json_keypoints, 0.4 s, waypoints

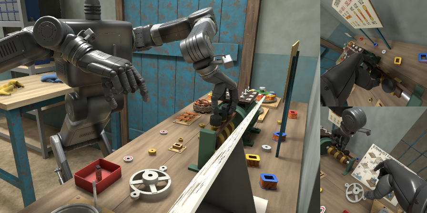R 513 -153 240, 19 29 -94, 82 48 31, 51, tips 15 2 124, 15 91 126, 6 44 74, -10 41 66, -22 39 60. L 562 154 158, 0 0 -100, -15 -99 0, 36, tips 15 -21 124, 23 -72 126, 6 -72 125, -10 -41 66, -22 -39 60. Camera 1002 -451 414, -74 60 -32, 63 78 1
{"right": {"points": [490.8, -187.3, 352.5, 484.2, -170.0, 228.8, 542.3, -136.0, 250.7], "thumb": [14.5, 1.7, 124.3], "index": [14.5, 91.1, 125.8], "middle": [6.4, 43.8, 74.1], "ring": [-9.9, 40.7, 65.5], "little": [-21.6, 38.6, 59.7]}, "left": {"points": [561.5, 153.7, 278.0, 557.7, 125.9, 157.9, 565.9, 181.7, 158.0], "thumb": [15.4, -20.9, 124.4], "index": [23.5, -72.3, 125.7], "middle": [6.2, -72.3, 124.9], "ring": [-9.8, -40.6, 65.7], "little": [-21.5, -39.0, 59.5]}}

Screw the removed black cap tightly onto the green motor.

{"right": {"points": [490.7, -186.7, 352.5, 484.1, -169.5, 228.7, 542.4, -135.3, 250.8], "thumb": [14.6, 1.2, 124.3], "index": [14.6, 91.3, 125.8], "middle": [6.4, 43.8, 74.2], "ring": [-10.0, 40.7, 64.9], "little": [-21.4, 38.6, 59.8]}, "left": {"points": [561.8, 154.0, 277.5, 557.9, 128.9, 157.4, 565.5, 179.6, 157.5], "thumb": [15.4, -24.4, 124.4], "index": [23.5, -67.8, 125.7], "middle": [6.1, -69.5, 125.8], "ring": [-9.9, -40.4, 64.9], "little": [-21.6, -39.1, 58.9]}}
